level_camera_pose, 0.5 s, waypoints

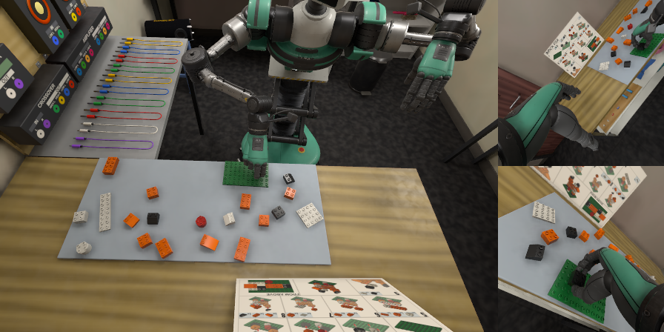R 54 688 415, -1 100 0, -4 0 -100, 26, tips 15 26 124, 24 67 125, 6 67 125, -10 42 56, -22 41 51. L 467 448 532, 0 100 0, 37 0 93, 96, tips 15 12 123, 21 -106 124, 4 -106 125, -13 -107 122, -28 -104 102. Base. Camera 739, 2 85 53, 100 -3 0
R514672354499600500496500400026t500500500i500500500m500500500r500500500l500500500 L617612383500600500537500593096t500500500i500500500m500500500r500500500l500500500 B500500500

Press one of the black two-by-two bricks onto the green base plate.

R515674354500600499494499400011t502523493i499488496m499489496r499500501l501499501
